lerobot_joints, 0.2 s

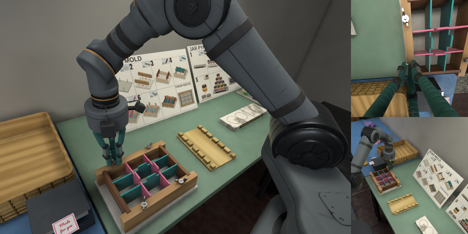R joints 48 -71 43 89 -15 56 -110, 551 49 85, 0 0 -100, -88 -47 0, 15. Torso joints 728. Base. Camera 163 255 539, 52 -64 -57, -74 -67 8
{"j1.pos": 47.8, "j2.pos": -71.1, "j3.pos": 43.2, "j4.pos": 88.7, "j5.pos": -15.2, "j6.pos": 56.2, "j7.pos": -109.7, "grip.pos": 12, "t1.pos": 727.9, "forward.pos": 0.0, "left.pos": 0.0, "turn_left.pos": 0.0}

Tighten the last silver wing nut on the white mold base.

{"j1.pos": 49.6, "j2.pos": -73.0, "j3.pos": 44.0, "j4.pos": 87.0, "j5.pos": -15.2, "j6.pos": 57.3, "j7.pos": -80.8, "grip.pos": 0, "t1.pos": 727.4, "forward.pos": 0.0, "left.pos": 0.1, "turn_left.pos": 0.0}
